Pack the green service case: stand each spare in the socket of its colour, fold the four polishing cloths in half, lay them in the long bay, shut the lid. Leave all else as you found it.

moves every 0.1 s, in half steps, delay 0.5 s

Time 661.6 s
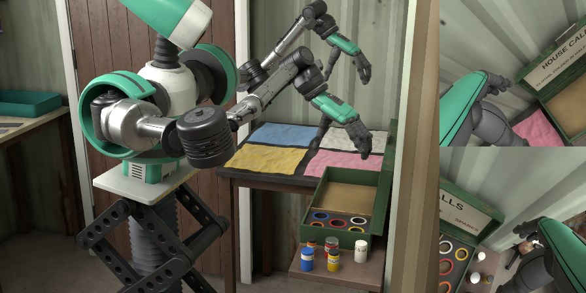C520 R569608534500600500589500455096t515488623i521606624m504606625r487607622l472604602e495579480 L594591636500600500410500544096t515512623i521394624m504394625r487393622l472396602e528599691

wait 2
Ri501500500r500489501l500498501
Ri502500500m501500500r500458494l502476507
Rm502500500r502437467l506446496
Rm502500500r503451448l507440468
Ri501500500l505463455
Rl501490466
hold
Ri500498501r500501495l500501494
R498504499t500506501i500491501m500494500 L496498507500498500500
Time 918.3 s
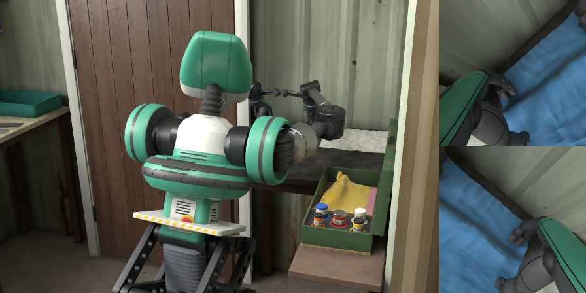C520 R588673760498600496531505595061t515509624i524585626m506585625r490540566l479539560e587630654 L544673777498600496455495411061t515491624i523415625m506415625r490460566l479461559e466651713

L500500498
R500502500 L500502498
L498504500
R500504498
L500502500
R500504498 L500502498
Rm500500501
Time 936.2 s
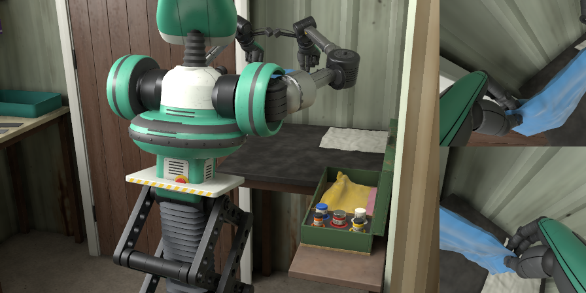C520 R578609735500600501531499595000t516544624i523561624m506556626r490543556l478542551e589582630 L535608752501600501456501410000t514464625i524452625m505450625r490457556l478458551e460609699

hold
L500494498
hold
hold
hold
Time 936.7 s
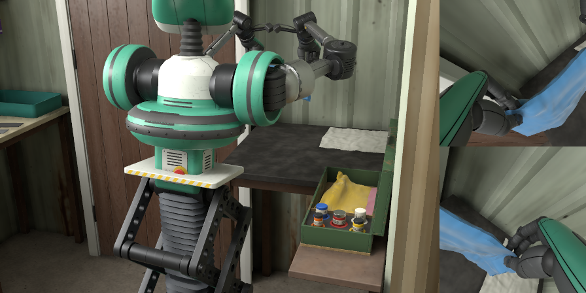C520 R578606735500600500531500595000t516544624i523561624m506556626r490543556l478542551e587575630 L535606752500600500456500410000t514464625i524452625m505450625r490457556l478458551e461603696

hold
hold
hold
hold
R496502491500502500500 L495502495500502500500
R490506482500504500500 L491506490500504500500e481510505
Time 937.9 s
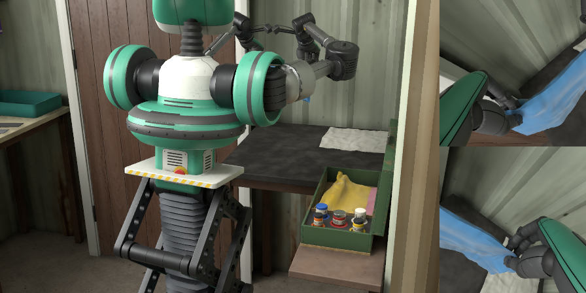C520 R577607733500600501533499594000t516544624i523561624m506556626r490543556l478542551e588575629 L534607751500600500454501411000t514464625i524452625m505450625r490457556l478458551e460604696

R470522452502512500500 L479522470501512498500
R469522454502512500500 L477522471501512498500
R469524454500510498500 L479522470502512500500
R469524454500510498500 L479524470502512500500
R469522454502512500500 L481524470502512500500
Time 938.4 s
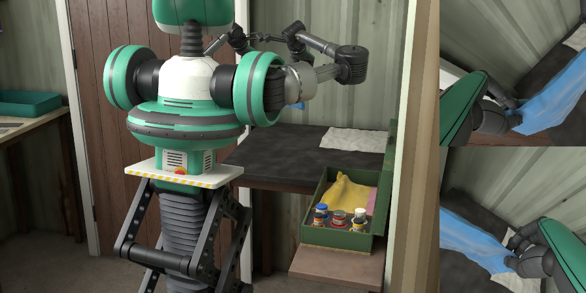C520 R571612723501600503541497591000t516544624i523561624m506556626r490543556l478542551e593577622 L529612745501600503447503415000t514463625i524452625m505450625r490457556l478458551e449610698

R471520454502512500500 L481522470501512498500
R469522454501512498500 L479522470501512498500
R469524454501512498500 L479522470502512500500
R467524456500512498500 L481522470502510500500
R469522456500510500500 L481522470501510498500
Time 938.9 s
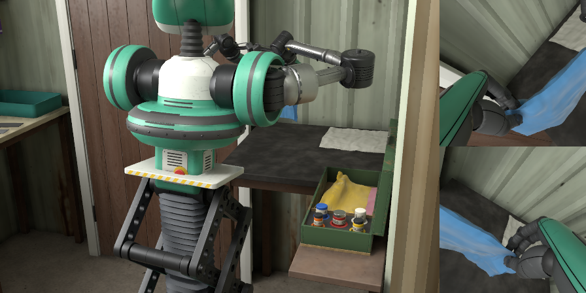C520 R562618710503600505551494586000t516544624i523561624m506556626r490543556l478542551e596579616 L523619736503600505437506422000t514463625i524452625m505450625r490457556l478458551e440619696

R469522456502510500500 L480524468500512498500
R469522456501512498500 L481522470500512500500m500507497
R470520462500510498500 L483520473502510500500
R476516469500508498500 L487516478501508498500
R484512477500506500500 L490512484500506498500
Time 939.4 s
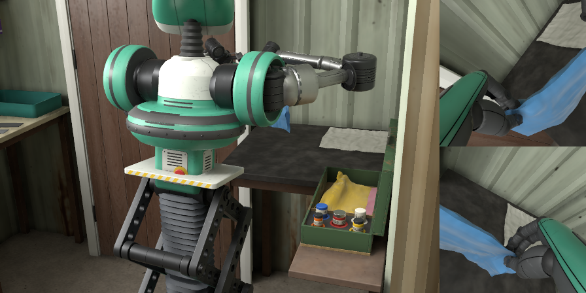C520 R554624698505600506560492580000t516544624i523561624m506556626r490543556l478542551e597581615 L518625728505600507430508429000t514463625i524452625m505450625r490457556l478458551e431625692

R488508484500504500500 L491508490500504500500
R494504491
L500500498
hold
hold
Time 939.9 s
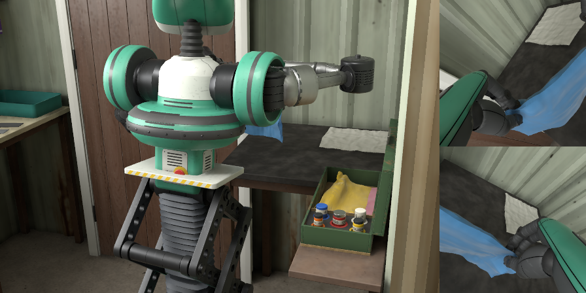C520 R548629689507599507566490574000t516544624i523561624m506556626r490543556l478542551e597583616 L515630722507599507424510436000t514463625i524453625m506451625r490457556l478458551e423630688

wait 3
B500500496
B500501488
B499502478
B498503469
B498504460
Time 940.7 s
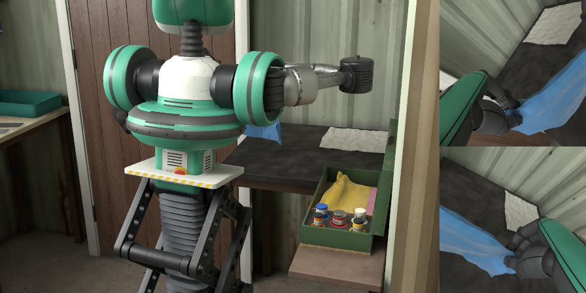C520 R546630687507599507567490573000t516544624i523561624m506556626r490543556l478542551e596584617 L514631720507599507423510437000t514463625i524453625m506451625r490457556l478458551e421630687

B498505452
B497505445
B496505438
B496506431
B497507426
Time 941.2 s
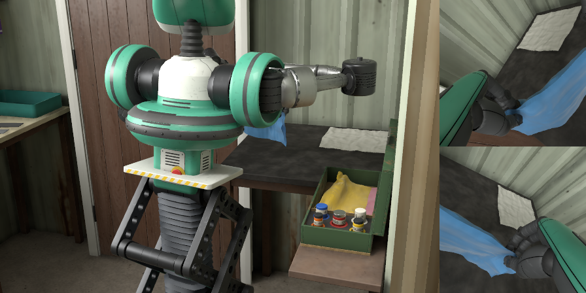C520 R551630682508599506572490568000t516544624i523561624m506556626r490543556l478542551e597584610 L521631718508599507419510442000t514463625i524453625m506451625r490457556l478458551e425630690

B497508422
B496508419
B495508416
B496508414
B496508414
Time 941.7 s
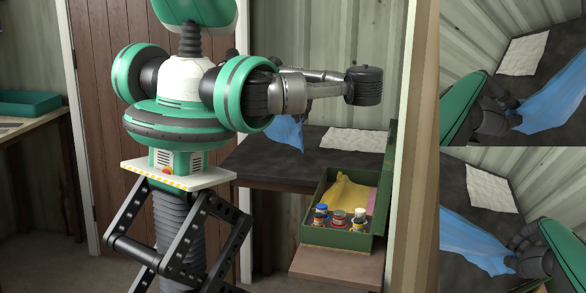C520 R565630663509599505586490551000t516544624i523561624m506555626r490543556l478542551e594584585 L543631705509599505408510462000t514463625i524453625m506451625r490457556l478458551e443630698

Lt503479493 B496508415
B496507417
B496507419
B496507422
B496507427
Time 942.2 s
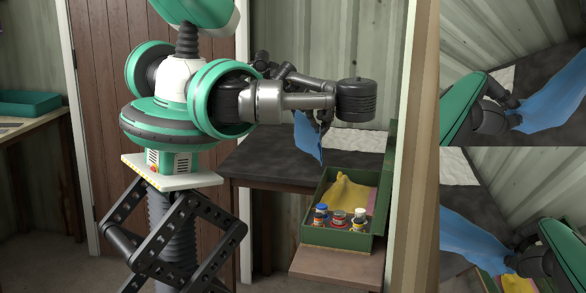C520 R576630634510599502597490523000t516544624i523561624m506555626r490543556l478542551e581584552 L568630680510599502401510491000t514463625i524453625m506451625r490457556l478458551e470630704

B497506433
B497506439
B497505446
B497504454
B498503462
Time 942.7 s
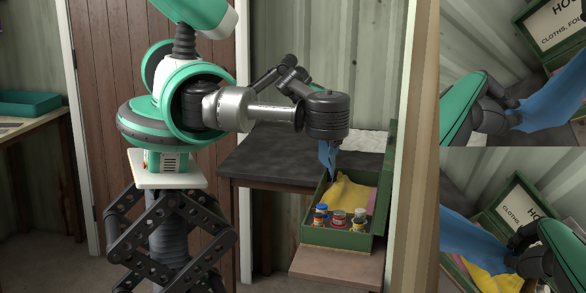C520 R579630607510599499599490497000t517545624i523561624m506555626r490543556l478542551e559584523 L583631653510599499402510517000t514463625i524452625m506450625r490457556l478458551e497630702

B499503470
B499502479
B499501489
hold
hold
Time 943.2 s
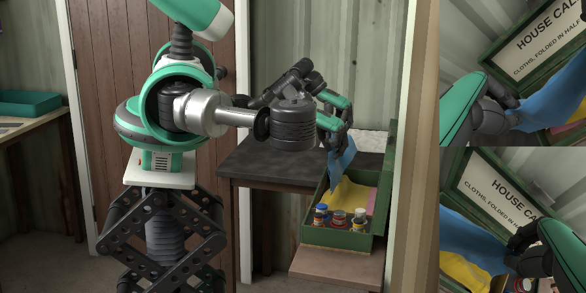C520 R575630583510599497596490474000t517545624i523561624m506555626r490543556l478542551e538584507 L590631628510599497408510539000t514463625i524452625m506450625r490457556l478458551e516630695

hold
hold
hold
hold
hold
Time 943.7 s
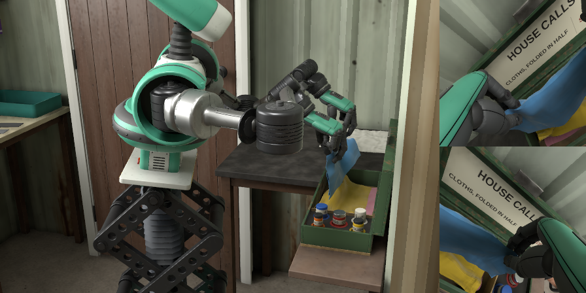C520 R574630578509599496595490469000t517545624i523561624m506555626r490543556l478542551e531584503 L590631622510599497411510544000t514463625i524452625m506450625r490457556l478458551e521630692

hold
R504502499500500498500 L504502499500500498500
R508504498499500496500 L508504498499500496500
R514508497499500494500 L512508497499500494500
R516510496496498493500 L516510496496498491500
R519512493495498489500 L519512495495498489500
R521514493495500489500 L521514495495500489500
R523514495497500488500 L521514495495500489500
R523516495497498488500 L521516495495498489500
R521516493495498487500 L519518495495498487500
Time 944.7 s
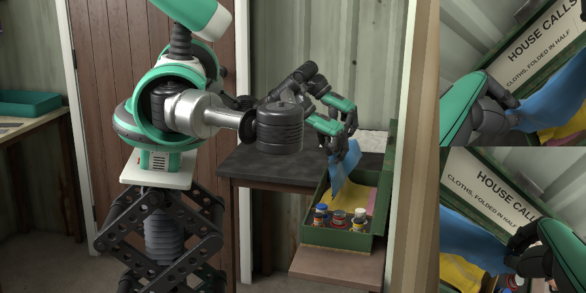C520 R575631578511599496594488469000t517545624i523561624m506555626r490543556l478542551e531584503 L591631622512599496411512543000t514463625i524452625m506450625r490457556l478458551e521631692

R519518493495500487500 L519518493494500485500
R518520496494500485500 L518520496494500485500
R518520496494500485500 L518520496494500485500
R517522494494500485500 L518522496494500485500
R517522494496500484500e506498509 L517520494494500485500
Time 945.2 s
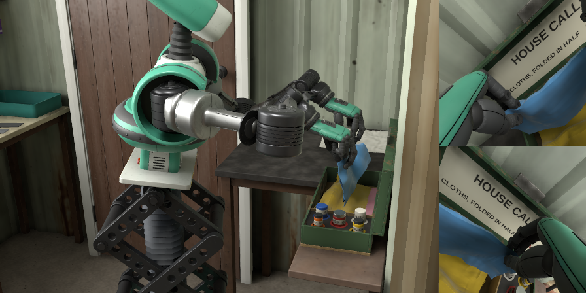C520 R581635576521597492593477471000t517545624i523561624m506555626r490543556l478542551e531586504 L598635620522597492412523542000t514463625i524452625m506450625r490457556l478458551e518633692

R517520494496500484500 L517518494494500485500
R519516493494500483500 L517518494494500485500
R518518496494500485500e515476521 L519516493494500485500
R519518493494500485500e521448530 L521516491494500485500
R523512493494500485500e521442536 L522512491494500485500
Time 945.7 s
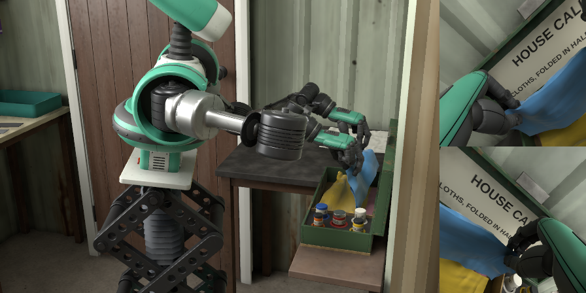C520 R586640575532594488590466473000t517545624i523561624m506555626r490543556l478542551e532588505 L603640619533594488415535540000t514463625i524452625m506450625r490457556l478458551e513637692

R522510491495500487500e517454537 L521512493494500485500
R521506491495500489500e514462532 L519506493495500487500
R517506492496500493500e510474524 L515506494496500491500
R513502495497500495500e507482519 L513502495
R509500496499502496500e505488513 L510500498499500496500
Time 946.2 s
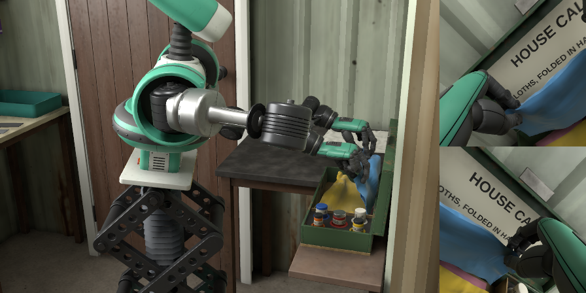C520 R592645573546587483583451475000t517545624i523561624m506555626r490543556l478542551e535583509 L609645617546587483422549538000t514463625i524452625m506450625r490457556l478458551e509641691

Re504492509 L504500499499500496500
hold
hold
hold
hold
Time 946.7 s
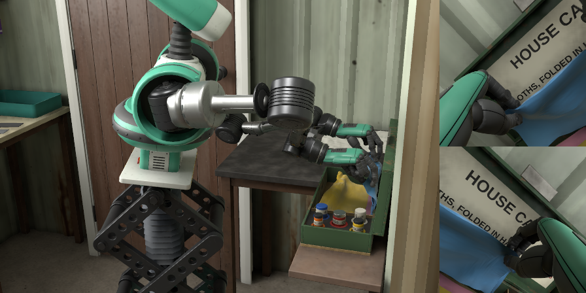C520 R598647571554582480579442477000t517545624i523561624m506555626r490543556l478542551e538574517 L614647615554582480426557536000t514463625i524453625m506450625r490457556l478458551e508642688

L500500500
R500502500 L500502500
R500504500500498498500 L500504500
R500508500 L500508500
R498512500e505498511 L500512500
R498516500e506496515 L498514500500498500500
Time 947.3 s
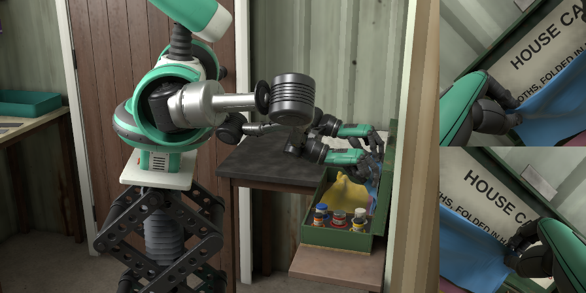C520 R598647571555581480578442477000t517545624i523561624m506555626r490543556l478542551e539573518 L614647615555581480427559536000t514463625i524453625m506450625r490457556l478458551e508643687

R498516500e506498515 L498516500
R496516499e505502511 L496516501500500502500
R494518499500500502500 L494520501
R494516501501500504500 L495516503500500502500
R493516504 L493514504500500502500
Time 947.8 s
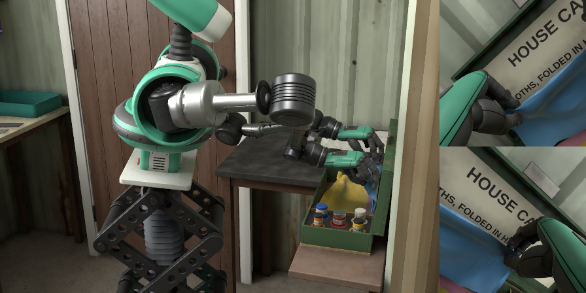C520 R598649571556581480578441477000t517545624i523561624m506555626r490543556l478542551e539574519 L614649615555581480427559536000t514463625i524453625m506450625r490457556l478458551e508644687

R489514505501500504500 L491512504501500504500
R486512503501500504500 L489512505501500506500
R486510503501500506500 L487512505501500506500
R486510503501500506500 L486510503503500505500
R487510505503500505500 L485510506503500505500
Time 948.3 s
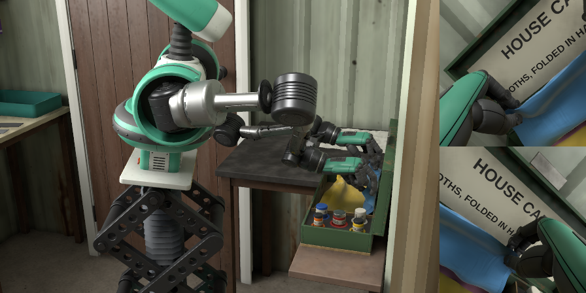C520 R597653571554582481578442477000t517545624i523561624m506555626r490543556l478542551e540574521 L613654615554582480426557536000t514463625i524452625m506450625r490457556l478458551e506645687

R485510506503500505500 L485508506501500506500
R483508506501500506500 L485508506501500506500
R483508506501500506500 L485506506501500506500
R483508506501500506500 L483508506
R483506506501500506500 L483508506503500505500
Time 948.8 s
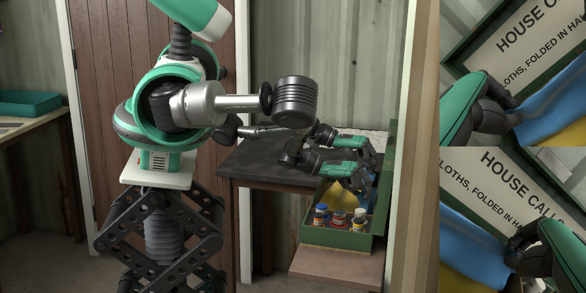C520 R594657572551584482581446477000t517545624i523561624m506555626r490543556l478542551e541576522 L610657616550584482424553537000t514463625i524452625m506450625r490457556l478458551e504645688

R483506506501500506500 L483506506503500505500
R483506506 L483504506501500506500
R483506506503500503500 L483506506501500506500
R483504506503500505500 L483506506501500506500
R482504504501500506500 L483506506503500505500
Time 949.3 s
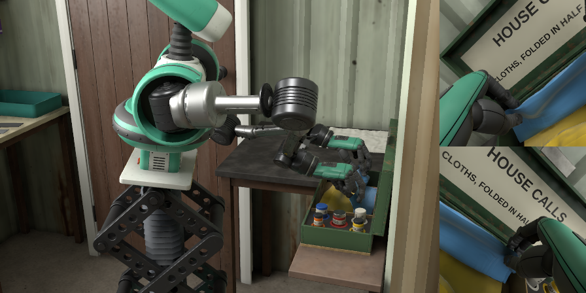C520 R589659574547587483583450476000t517545624i523561624m506555626r490543556l478542551e541577522 L605659618547587483421549537000t514463625i524452625m506450625r490457556l478458551e502645690

R483506506501500506500 L481506508503500505500
R483506506501500506500 L481506507501500506500
R483506506501500506500 L483504506501500506500
R482504504501500504500 L485504506
R487504505503500503500 L487504505501500504500
